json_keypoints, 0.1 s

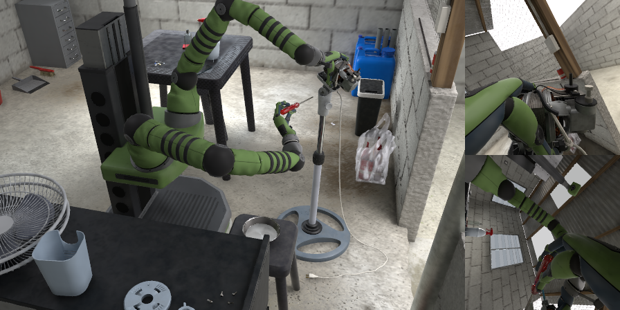R 575 87 848, 14 98 11, -73 2 69, 18, tips 8 28 146, 24 59 143, 7 64 144. L 744 260 938, 29 38 -88, -46 -75 -47, 83, tips 15 8 143, 23 -94 143, 6 -86 144. Camera 788 -1491 1712, -23 79 -56, 96 26 -3
{"right": {"points": [558.2, -30.9, 834.5, 589.1, 86.6, 835.0, 561.4, 87.6, 861.3], "thumb": [7.8, 28.1, 146.5], "index": [24.0, 59.0, 143.4], "middle": [6.5, 63.7, 144.3]}, "left": {"points": [709.1, 214.9, 1043.8, 719.5, 221.4, 913.7, 767.5, 298.7, 962.4], "thumb": [15.0, 8.2, 143.1], "index": [23.3, -94.5, 142.9], "middle": [6.1, -85.6, 143.6]}}

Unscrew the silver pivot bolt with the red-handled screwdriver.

{"right": {"points": [570.7, -9.7, 832.6, 595.9, 107.8, 841.4, 578.6, 108.0, 857.2], "thumb": [15.0, 61.6, 141.8], "index": [20.1, 39.0, 134.6], "middle": [6.0, 49.4, 138.2]}, "left": {"points": [708.1, 213.8, 1043.8, 723.1, 225.4, 917.4, 763.0, 292.2, 959.0], "thumb": [18.6, -21.7, 145.1], "index": [22.0, -81.1, 144.2], "middle": [6.0, -69.1, 140.1]}}
